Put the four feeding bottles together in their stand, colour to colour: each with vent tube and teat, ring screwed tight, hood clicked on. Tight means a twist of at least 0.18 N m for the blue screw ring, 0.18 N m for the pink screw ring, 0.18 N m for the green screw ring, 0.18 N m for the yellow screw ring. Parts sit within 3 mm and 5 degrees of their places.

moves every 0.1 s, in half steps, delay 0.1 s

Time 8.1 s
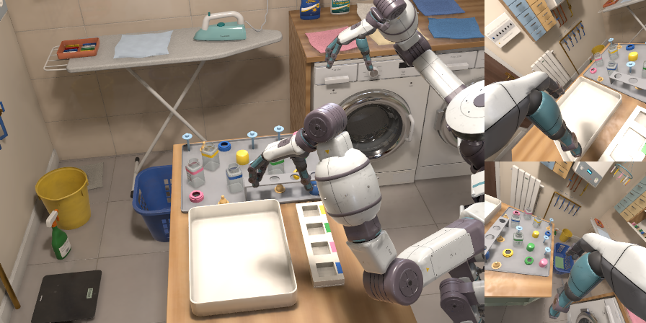C537 R585735689501600500405501531119t521487652i530630654m506630655e660753754 L515741539500600500595500469119t521514652i530370654m506370654e580779481

hold
R500498500 L500498500
R500492500e503492499 L500492500e502494501
R503484499e503484499 L502484501e502486501
R504476500e505478498 L504476500e504478501
R504470500e505474498 L504470500e504472501
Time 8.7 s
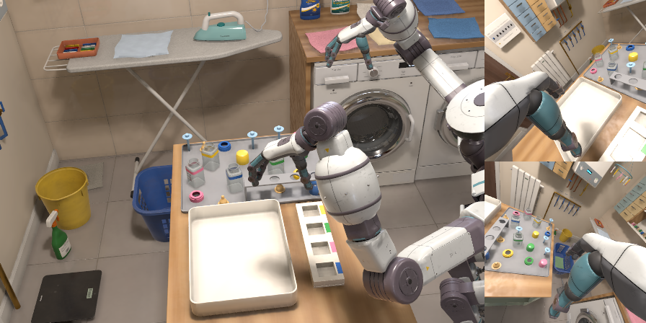C537 R586732689501600500405501531119t521487652i530630654m506630655e660750753 L515738539500600500595500469119t521514652i530370654m506370654e581776482

R502466501e504470495 L501466498e505468504
R501460498e502464494 L500458500e503462508
R500456500e502460494 L500454500e503460510
R500448500e505454493 L502446501499500502500e503452510
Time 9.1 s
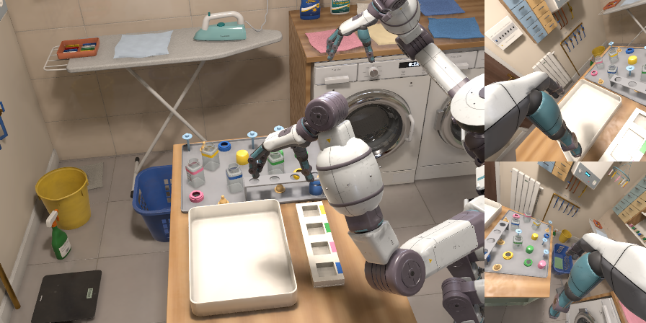C537 R586724689501600500405501531119t521487652i530630654m506630655e661742752 L515730539500600501595500469119t521514652i530370654m506370654e581767483

R500452500e505456493 L502452501e503456508
R501456498501500503500e505460493 L500456500e505458508
R500462500e506464496 L498464499e505464504
R500466500e505466498 L498466499e506466502
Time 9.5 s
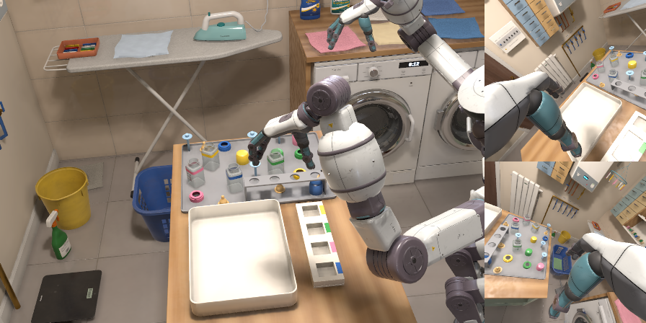C537 R586714689500600501405500531119t521487652i530630654m506630655e662733751 L515720539500600500595500469119t521514652i530370654m506370654e582758485

R500460500e506460496 L500460500e505462504
R500456500e507456494 L502454501e505458504
R500462500e504464495 L502462501e503464503
R500470500e503470497 L500470500e504470501
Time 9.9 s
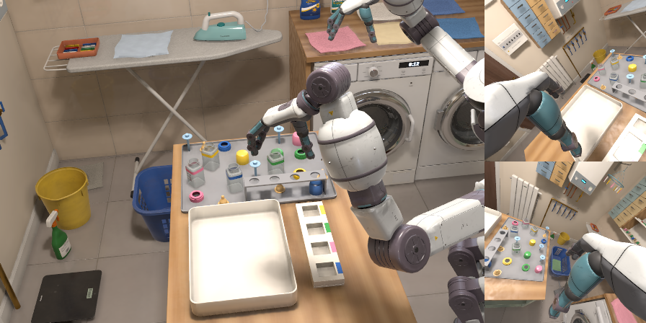C537 R586706689500600501405500531119t521487652i530630654m506630655e663725750 L516711539500600500595500469119t521514652i530370654m506370654e583750486

R498468499e503468497 L498470499e504470501
R500464500e503464497 L498464499e503466503
R500458500e504458495 L500456500e502460505
R502458501e506458496 L502456501e505458504
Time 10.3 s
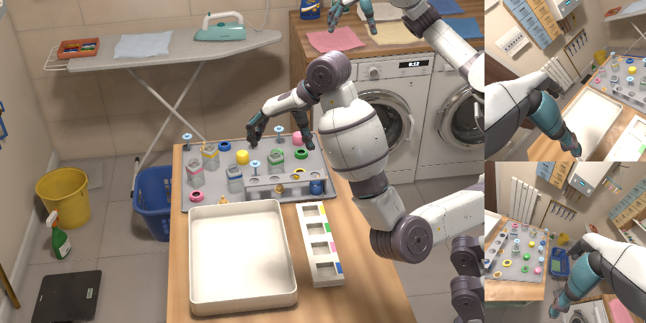C537 R586698689500600501405500531119t521487652i530630654m506630655e664718749 L515704539500600500595500469119t521514652i530370654m506370654e583742487

R502460501e504460495 L502460501e503462503
R500460500e503462497 L500462500e503462503
R497460501e503460497 L498460499e504460501
R498456499e504456495 L498456499e503456503
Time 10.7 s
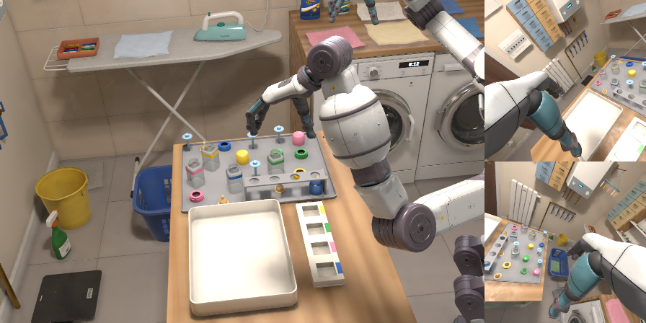C537 R586689689500600501405500531119t521487652i530630654m506630655e665709748 L516696539500600500595500469119t521514652i530370654m506370654e584734488

R500456500e504458495 L500456500e502458505
R502462501e503462497 L500460500e503464503
R500460500e505460498 L500458500e504460501
R500458500e505458498 L499458502e504458501
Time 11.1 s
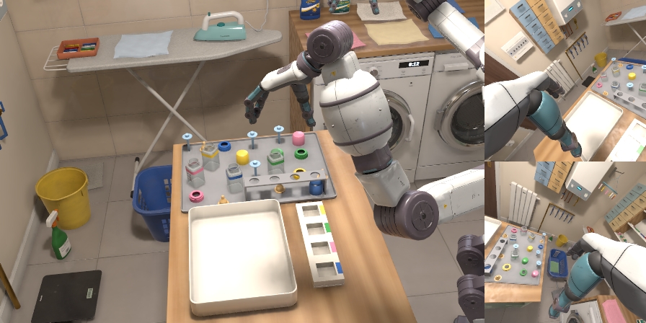C537 R586682689500600501405500531119t521487652i530630654m506630655e665703747 L515688539500600500595500469119t521514652i530370654m506370654e585727488

R500454500e504454495 L500456500e503458503
R500452500e504454495 L500452500e502456505
R500454500e504454495 L503452499502500501500e503456503
R501454498e506454496 L502454501e505456504
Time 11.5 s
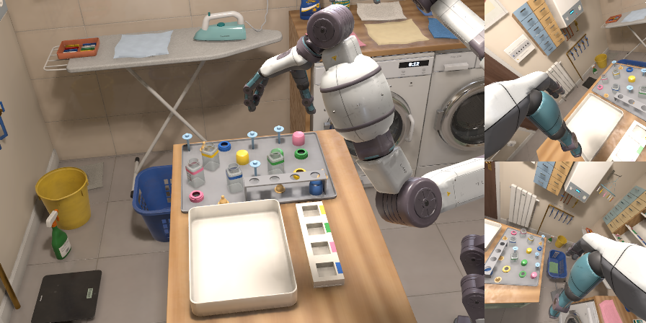C537 R586672689500600501405500531119t521487652i530630654m506630655e666693746 L515678539500600500595500469119t521514652i530370654m506370654e585718489

R501454498e506454496 L500454500e505456504
R500452500e508452497 L500452500e505454504
R500454500e510452497 L502452501e506454502
R502452501e510450495 L502452501499500502500e507452503
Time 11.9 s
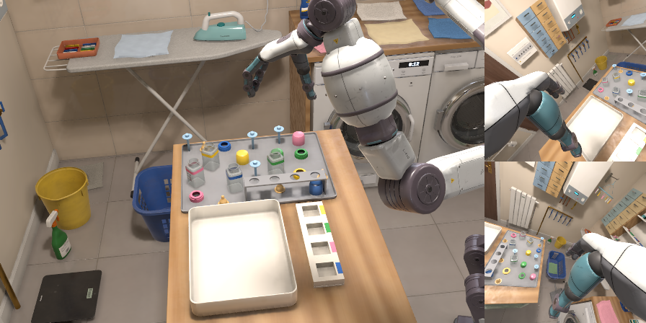C537 R586661689500600501405500531119t521487652i530630654m506630655e668681745 L516667539500600501595501469119t521514652i530370654m506370654e586706490

R503454499e512452496 L503452499e507452503
R503454499e512454496 L501456498e507454503
R503458499e512458496 L501460498e507458503
R500464500e511462498 L500464500e507462503
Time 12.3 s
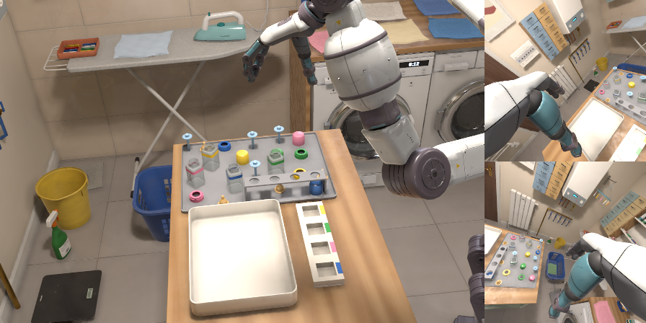C537 R587651689500600501405500531119t521487652i530630654m506630655e670671744 L516657539499600501595501469119t521514652i530370654m506370654e588696491

R500464500e512460496 L500462500e509460504
R500458500e517454496 L500458500e512454502
R503460499e517454494 L502458501e514454503
R502460501e519456495 L502460501e515456506
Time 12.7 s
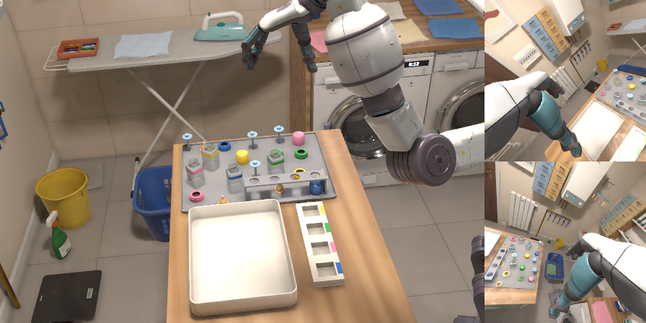C537 R587643689500600501405500531119t521487652i530630654m506630655e673662743 L516649539499600501595501469119t521514652i530370654m506370654e590687492

R500462500e523454492 L500462500e518456505
R497470501e524456492 L498470499e521458502
R496480500e524464492 L496480500e520466503
R495486502e516476493 L495488502e512476507
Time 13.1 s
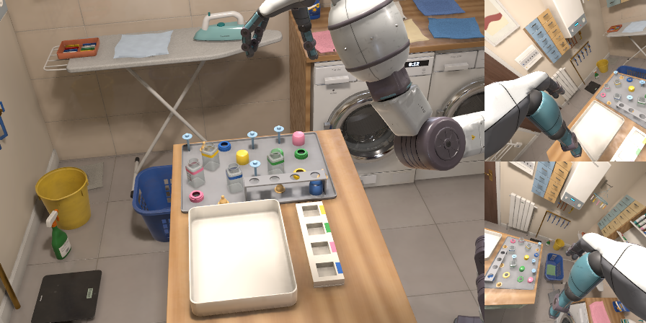C537 R587636689500600501405500531119t521487652i530630654m506630655e678652741 L516642539499600501595501469119t521514652i530370654m506370654e594678493

R492494503e507488494 L494496504499500497500e505488510
R492504503499500497500 L493506502e498500510
R495500502 L495500502
hold
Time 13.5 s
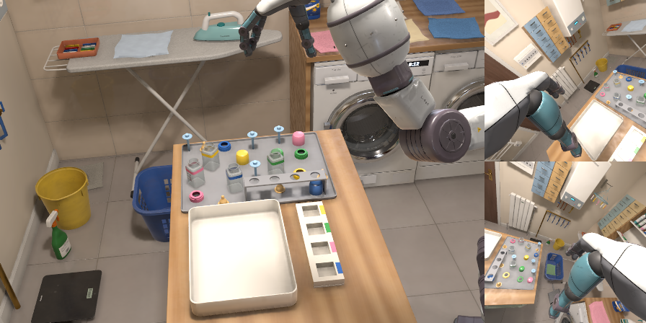C537 R585636689501600500405501531119t521487652i530630654m506630655e678651740 L515642539501600500595499469119t521514652i530370654m506370654e595677494

hold
L505492498
hold
R500498500
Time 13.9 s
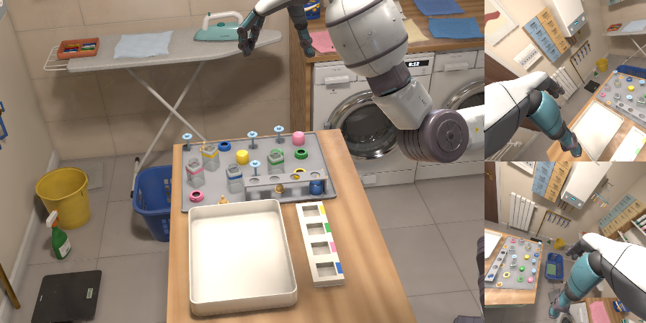C537 R585635689501600500405501531119t521487652i530630654m506630655e678651740 L515642539500600500595500469119t521514652i530370654m506370654e595677495

R496502499497500501500
R496504494493500502500
R495508492490500503500
R494510487486500503500
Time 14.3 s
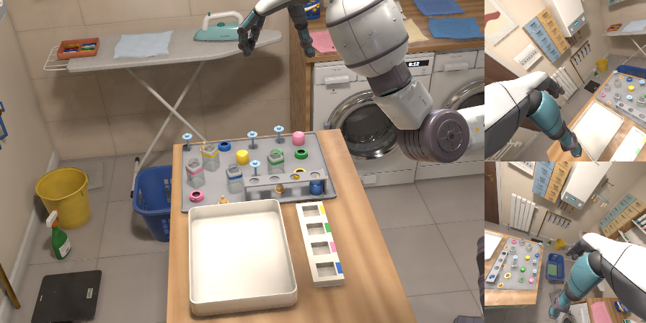C537 R585637688501600497405501531119t521487652i530630654m506630655e678653741 L514642540501600500595500469119t521514652i530370654m506370654e595677495

R493514484482500502500e503516508
R492518482476500501500e506518511
R489518479471500502500e508524514
R488520474465502502500e506532513
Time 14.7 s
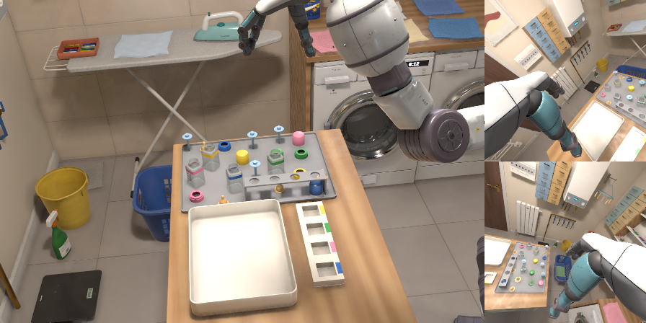C537 R583640684499599483405504530119t521487652i530630654m506630655e679657743 L515642539500600500595500469119t521514652i530370654m506370654e595678495

R490518470461502502500e509534514
R492518469457502501500e513536518
R493520467452504497500e512544520
R493514467448506497500e513546518
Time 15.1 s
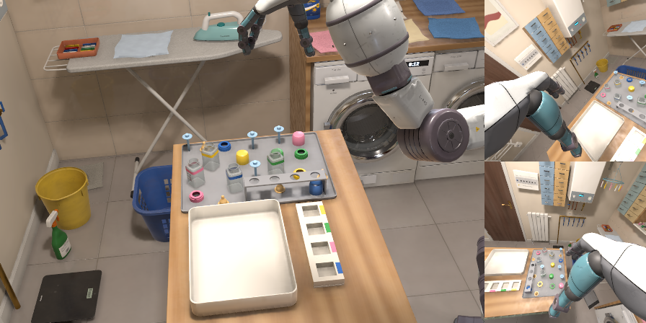C537 R581644677498590456405513530119t521487652i530630654m506630655e681665746 L514642539500600500595500469119t521514652i530370654m506370654e594678495

R495504468442508495500e519546518
R498502471437510491500e523550519
R499500474434510488500e522556521
R501488481430512486500e526556521
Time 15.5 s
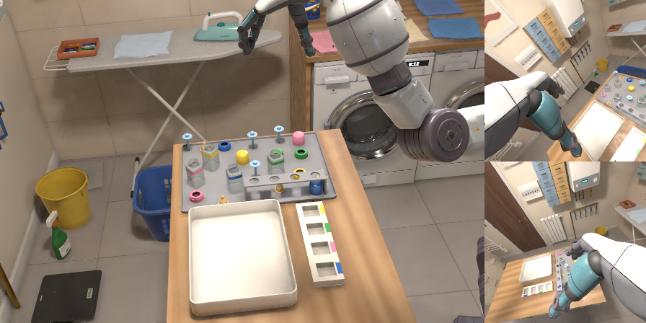C537 R580644668498564423408530527119t521486652i530630654m506630655e685674750 L514642539500600500595500469119t521514652i530370654m506370654e595677495

R500482489425514482500e531556520
R502474501421514478500e535556520
R499472513416514472500e538558519
R497466529413514469500e540556518
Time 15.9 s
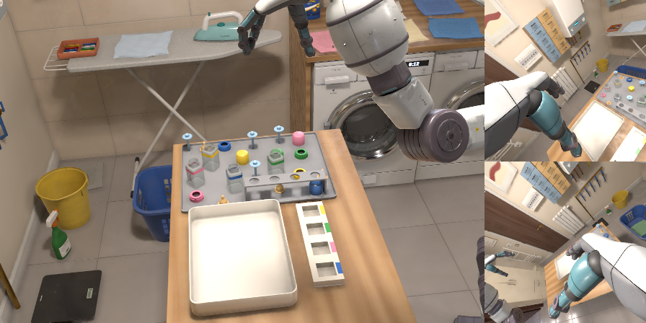C537 R580638665495516401416553513119t521486652i530630654m506630654e691686754 L514642539500600500595500469119t521514652i530370654m506370654e595677495

R496464544412514466500
R492468559409514463500
R488472575406514460500
R486480591406514455500
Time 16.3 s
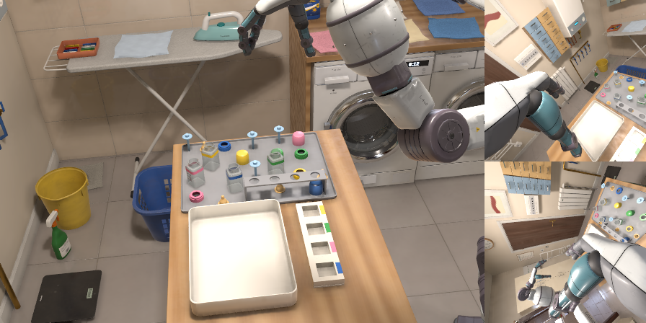C537 R578628676480457412433571481119t521486652i530630654m506630654e700697757 L515642540500600500595500469119t521514652i530370654m506370654e595677494

R484490608404512455500
R483502618402512454500
R481520628400510453500
R482536637398510452500
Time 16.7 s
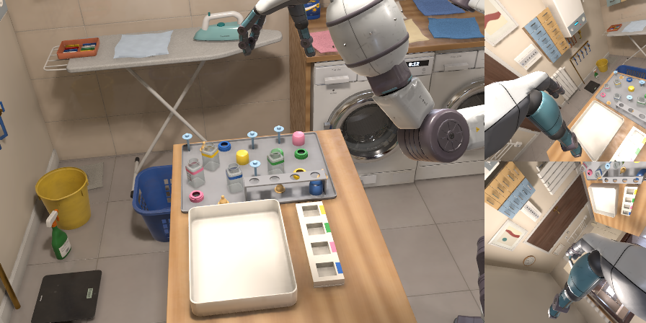C537 R573625700452422459452562438119t521486652i530630654m506630654e712705759 L515642540500600500595500469119t521514652i530370654m506370654e595677495

R483554639398510452500
R488572639398510454500
R493588636397510456500
R499606630397512456500
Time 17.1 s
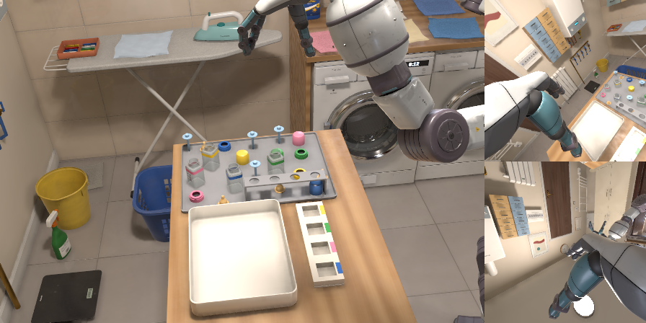C537 R569638732425436519461518410119t521486652i530630654m506630654e725710760 L515642540500600500595500469119t521514652i530370654m506370654e595677494

R507618621398514459500
R516628609399516461500
R523638597401520462500
R532642583404522465500
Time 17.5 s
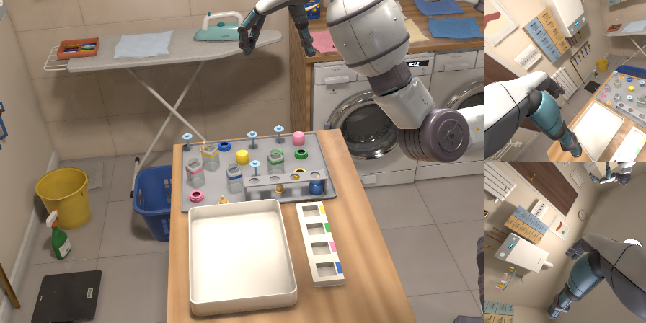C537 R570666759418490556450465421119t521486652i530630654m506630654e738711761 L515642540500600500595500469119t521514652i530370654m506370654e595677494

R543646568406524466500
R551646556408528467500
R558642544412532466500
R560634534420536467500
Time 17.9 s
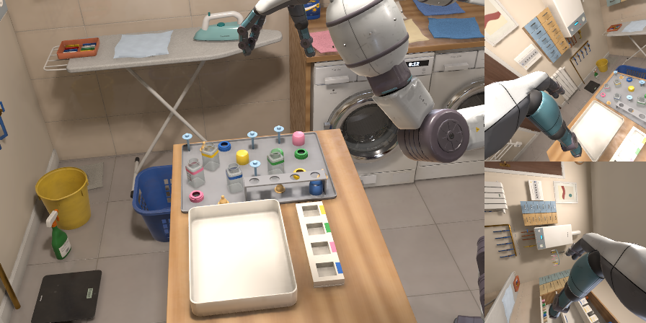C537 R581698773434549557427440467119t521486652i530630654m506630654e748710760 L515642540500600500595500469119t521514652i530370654m506370654e595677495

R552616526433534468500e513502499
R535594520449530470500e486526497
R517574513462522470500e468548494
R504556506474514473500e452556492
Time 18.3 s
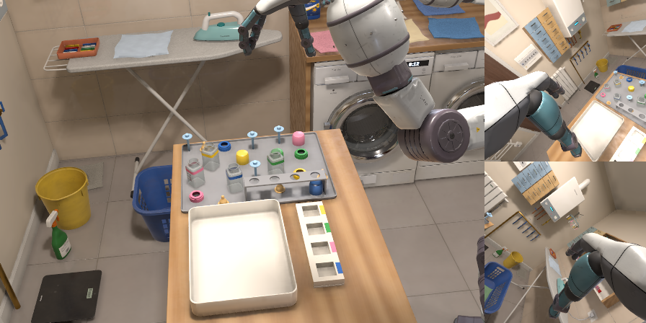C537 R591721777457581541414450507119t521486652i530630654m506630654e749712760 L515642539500600500595500469119t521514652i530370654m506370654e595677495

R498544499480506475500e449556489
R497540490483502476500e449554487
R497530486484498479500e451548488
R499534480484496481500e454546487
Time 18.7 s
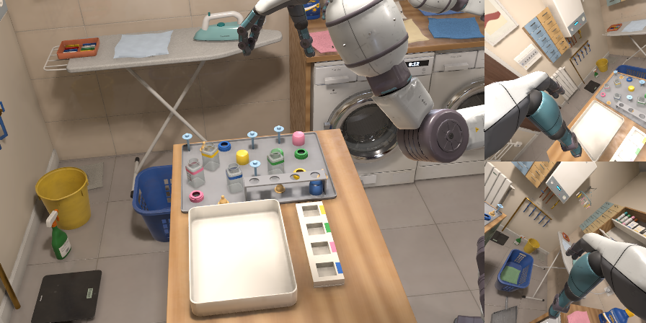C537 R592733776476593527407471520119t521486652i530630654m506630654e738725757 L515641540500600500595500469119t521514652i530370654m506370654e595677495

R499534480484494481500e456542485
R500526478485492484500e459534484
R500526477485492484500e463532486
R503524475486492486500e465530486
